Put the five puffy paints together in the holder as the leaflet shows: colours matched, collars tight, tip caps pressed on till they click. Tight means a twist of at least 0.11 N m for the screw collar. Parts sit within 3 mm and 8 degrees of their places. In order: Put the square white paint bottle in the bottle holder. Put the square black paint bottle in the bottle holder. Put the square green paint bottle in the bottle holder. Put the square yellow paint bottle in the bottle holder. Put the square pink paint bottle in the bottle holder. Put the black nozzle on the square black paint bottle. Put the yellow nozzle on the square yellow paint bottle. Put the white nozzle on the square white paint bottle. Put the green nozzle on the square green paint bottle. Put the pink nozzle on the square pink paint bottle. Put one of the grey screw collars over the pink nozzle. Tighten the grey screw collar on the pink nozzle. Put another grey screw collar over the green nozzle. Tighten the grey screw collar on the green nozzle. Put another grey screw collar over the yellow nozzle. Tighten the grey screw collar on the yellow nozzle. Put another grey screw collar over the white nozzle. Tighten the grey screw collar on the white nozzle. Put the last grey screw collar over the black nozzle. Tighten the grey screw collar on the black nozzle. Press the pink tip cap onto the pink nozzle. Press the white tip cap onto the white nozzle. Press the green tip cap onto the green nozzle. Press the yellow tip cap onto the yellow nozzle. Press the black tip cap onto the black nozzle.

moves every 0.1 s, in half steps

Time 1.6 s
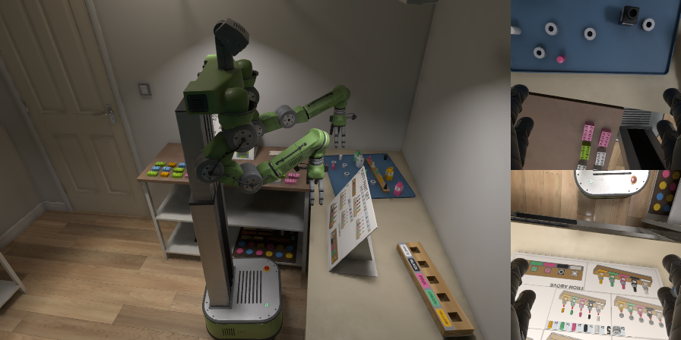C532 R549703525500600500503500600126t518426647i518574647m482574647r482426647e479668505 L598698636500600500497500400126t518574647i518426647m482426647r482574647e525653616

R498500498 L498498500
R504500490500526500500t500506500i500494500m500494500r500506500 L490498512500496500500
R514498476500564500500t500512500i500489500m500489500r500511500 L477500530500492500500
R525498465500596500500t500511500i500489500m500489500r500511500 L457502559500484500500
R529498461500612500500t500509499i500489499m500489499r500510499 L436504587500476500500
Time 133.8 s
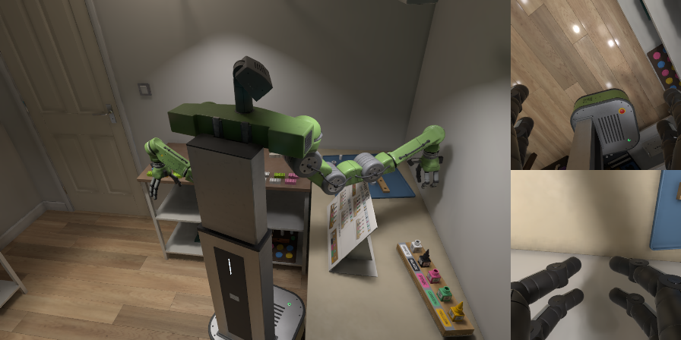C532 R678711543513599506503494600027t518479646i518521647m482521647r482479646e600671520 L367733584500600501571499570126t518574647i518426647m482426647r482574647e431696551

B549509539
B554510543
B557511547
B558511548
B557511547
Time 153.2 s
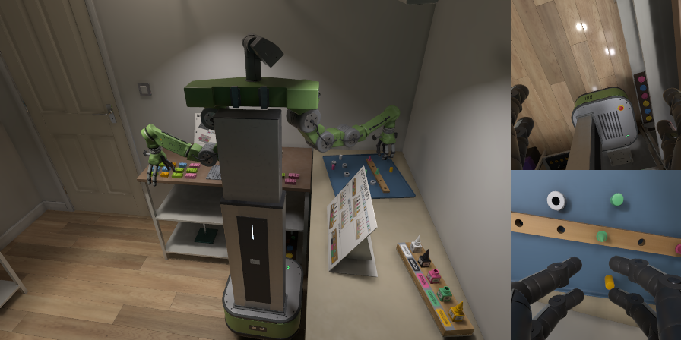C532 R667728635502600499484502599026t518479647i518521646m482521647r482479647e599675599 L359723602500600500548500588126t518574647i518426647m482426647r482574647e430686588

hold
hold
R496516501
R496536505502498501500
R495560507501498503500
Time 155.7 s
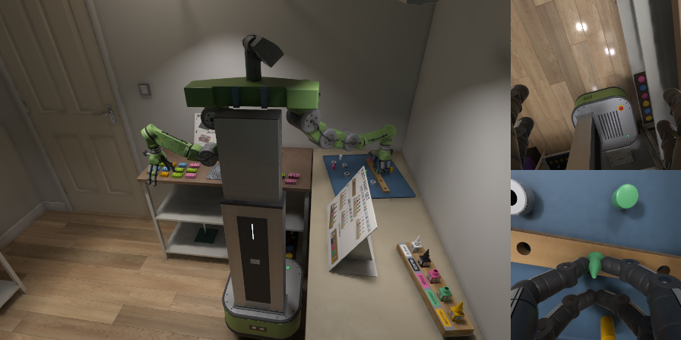C532 R666755637500600500482500598009t518487646i518512646m482506645r482493645e599681600 L359723602500600500548500588126t518574647i518426647m482426647r482574647e430686588

Rt500512494i500482491m500485492r500516492
R498494499t500518490i500474485m500476485r500525485
R498478499t500517491i500475487m500477487r500523486
R498456499t500517491i500475487m500477487
R499424497t500517492r500523487
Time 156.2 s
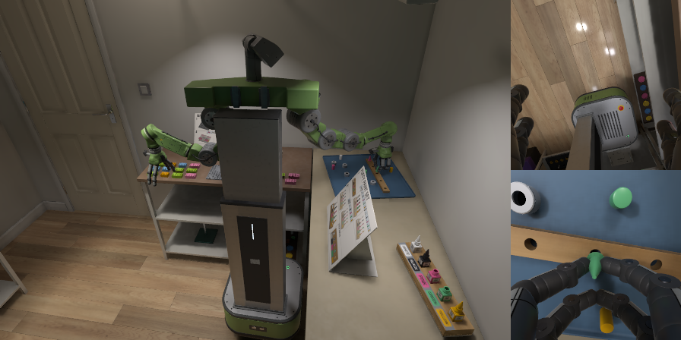C532 R666749637500600500482500598007t518489645i518511644m482505644r482495644e599681599 L359723602500600500548500588126t518574647i518426647m482426647r482574647e430686588

R499400497
R498392499
R498402499
R498428499
R499450497
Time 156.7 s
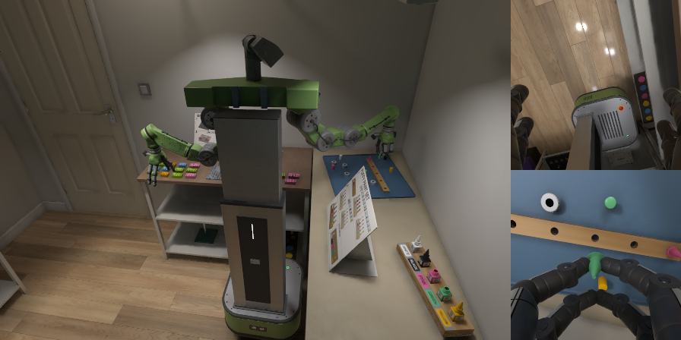C532 R666727637501600501482499598007t518489645i518511644m482505644r482495644e599675599 L359723602500600500548500588126t518574647i518426647m482426647r482574647e430686588

R499476497
R499490497
hold
hold
B496500496
B486499485
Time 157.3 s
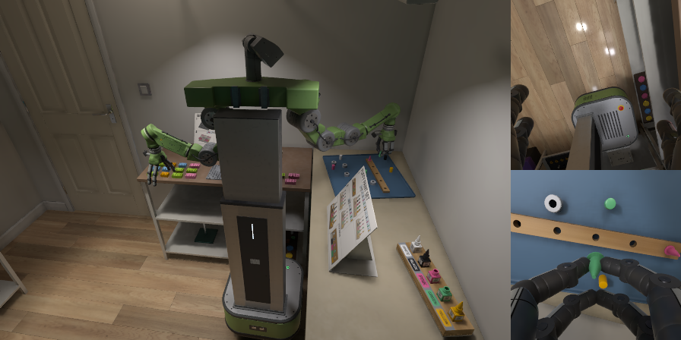C532 R666725637500600500482500598007t518489645i518511644m482505644r482495644e600673599 L359723602500600500548500588126t518574647i518426647m482426647r482574647e430686588

B471497468
B456496452
B445496441
B439496435
B439496434
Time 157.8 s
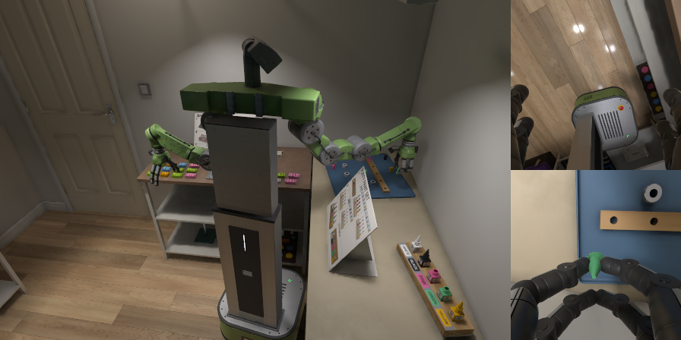C532 R674725582500600500499500600007t518489645i518511644m482505644r482495644e601674557 L365723600500600501562500578126t518574647i518426647m482426647r482574647e432686575

B443497438
B453497448
B466498462
B482498479
hold
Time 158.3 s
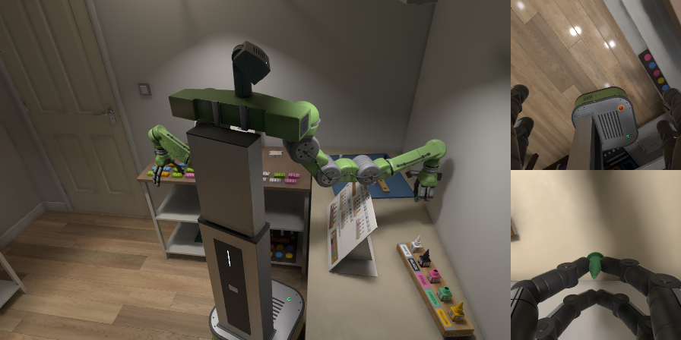C532 R672724532500600501515499599007t518489645i518511644m482505644r482495644e597673518 L369723598500600501574499568126t518574647i518426647m482426647r482574647e432686563

hold
hold
hold
hold
hold
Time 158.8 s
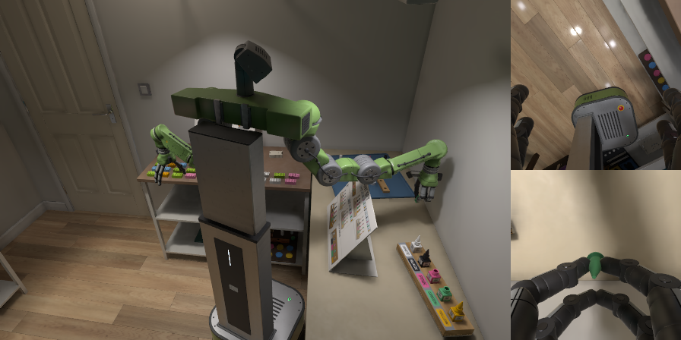C532 R673725532500600500516500599007t518489645i518511644m482505644r482495644e597673518 L371723600500600500574500567126t518574647i518426647m482426647r482574647e433686563

hold
hold
hold
hold
R498476498
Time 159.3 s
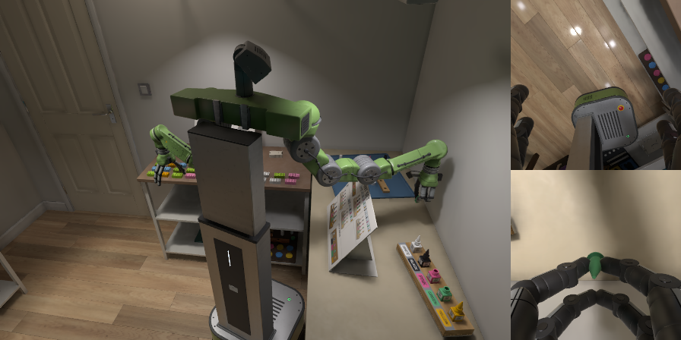C532 R672725532500600500516500599007t518489645i518511644m482505644r482495644e597673518 L371723599500600500574500567126t518574647i518426647m482426647r482574647e433686563

R496452496
R496428494
R494422488
R492428460
R488448424
